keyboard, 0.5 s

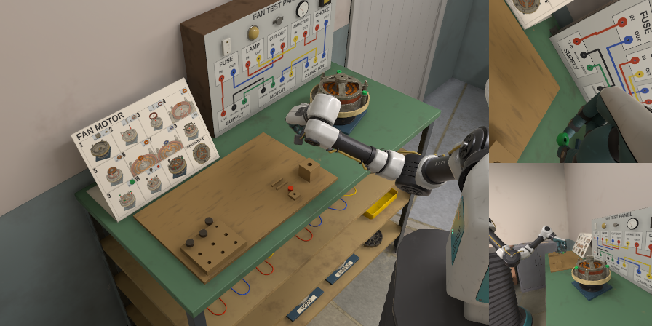R 139 956 1185, 24 92 32, -74 -5 67, 3, tips 14 33 124, 16 57 125, 7 45 63, -10 43 56, -22 42 51. Base. Camera 1098, -3 67 74, 100 4 0

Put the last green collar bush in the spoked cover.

> d35 r20 w104 e11 x3
